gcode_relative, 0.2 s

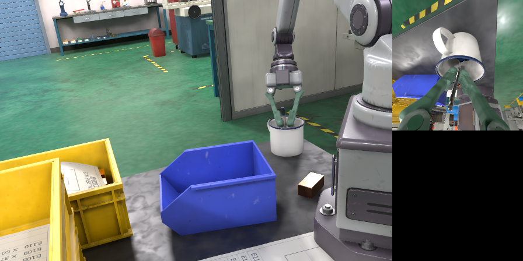R 233 -280 863, -12 45 -89, -99 -17 4, 5. Camera 24 579 1208, 44 -82 -37, -90 -43 -11

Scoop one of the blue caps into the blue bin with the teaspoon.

G91 G1 X0.1 Y-4.1 Z0.1 A0.0 B0.0 C0.0 S0.0
